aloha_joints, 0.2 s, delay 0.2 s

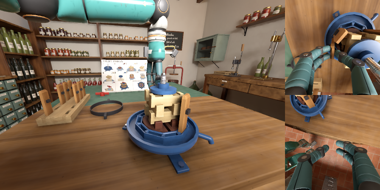R joints 87 86 -68 118 -75 65 -93, 440 -217 203, 21 34 -92, 82 -58 -3, 17, tips 0 -18 146, 12 17 147, -12 17 147. L joints 93 44 -69 71 -89 94 -97, 563 154 158, 1 1 -100, -80 -60 -1, 8, tips 0 12 146, 12 -13 146, -12 -13 147. Torso joints 481. Base. Head 24 17. Camera 193 38 241, 87 39 -30, 41 -91 0
[1.630, 0.774, -1.206, 1.241, -1.555, 1.643, -1.696, 0.06, 0.000, 0.012, 0.146, 0.012, -0.013, 0.146, -0.012, -0.013, 0.147, 1.520, 1.502, -1.189, 2.058, -1.307, 1.135, -1.623, 0.14, 0.000, -0.018, 0.146, 0.012, 0.017, 0.147, -0.012, 0.017, 0.147, 0.481, 0.000, 0.000, 0.000, 0.419, 0.300]

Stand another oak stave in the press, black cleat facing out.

[1.659, 0.781, -1.197, 1.227, -1.539, 1.675, -1.690, 0.14, 0.000, 0.018, 0.146, 0.012, -0.017, 0.146, -0.012, -0.017, 0.147, 1.521, 1.502, -1.189, 2.058, -1.307, 1.135, -1.622, 0.14, 0.000, -0.017, 0.146, 0.012, 0.017, 0.147, -0.012, 0.016, 0.147, 0.481, 0.000, 0.000, 0.000, 0.417, 0.300]
